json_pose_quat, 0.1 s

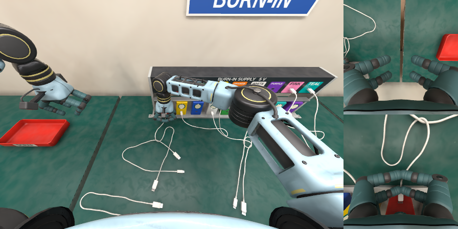R 493 35 33, -12 -1 -99, -1 100 -1, 0, tips 19 -4 108, 19 5 108, -19 5 109, -19 -5 109. L 399 347 211, 0 0 -100, -1 100 0, 34, tips 19 25 110, 19 -25 109, -19 -25 109, -19 25 110. Base. Head 0 50. Camera 129 2 522, 64 0 -77, 0 -100 0
{"right": {"position": [0.493, 0.035, 0.033], "rotation": [0.060, 0.005, -0.998, 0.004], "gripper": 0.000, "thumb": [0.019, -0.004, 0.108], "index": [0.019, 0.005, 0.108], "middle": [-0.019, 0.005, 0.109], "ring": [-0.019, -0.005, 0.109]}, "left": {"position": [0.399, 0.347, 0.211], "rotation": [0.001, -0.004, 1.000, 0.000], "gripper": 0.034, "thumb": [0.019, 0.025, 0.110], "index": [0.019, -0.025, 0.109], "middle": [-0.019, -0.025, 0.109], "ring": [-0.019, 0.025, 0.110]}, "base": [0.000, 0.000, 0.000], "head": [0.001, 0.874]}

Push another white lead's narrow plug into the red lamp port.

{"right": {"position": [0.501, 0.034, 0.034], "rotation": [0.059, 0.004, -0.998, 0.004], "thumb": [0.019, 0.010, 0.095], "index": [0.019, -0.016, 0.085], "middle": [-0.019, -0.015, 0.086], "ring": [-0.019, 0.016, 0.086]}, "left": {"position": [0.400, 0.347, 0.211], "rotation": [0.000, -0.004, 1.000, 0.001], "index": [0.019, -0.025, 0.110], "ring": [-0.019, 0.025, 0.109]}, "head": [0.000, 0.873]}
